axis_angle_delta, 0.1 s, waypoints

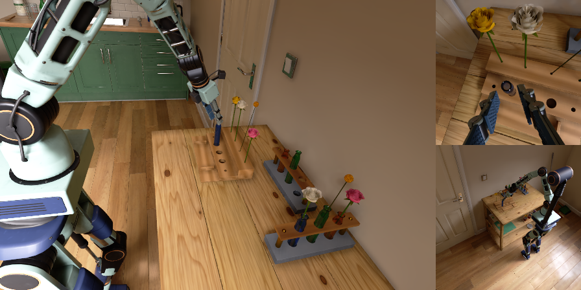R 529 284 1017, 40 23 -89, 50 -87 0, 36. Base. Camera 319 -539 1491, 22 78 -58, 97 -21 9

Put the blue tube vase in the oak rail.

position: 0.4 0.4 -1.0; rotation: -0.22 -0.15 -0.96 0.3
base: 0.0 0.0 0.0
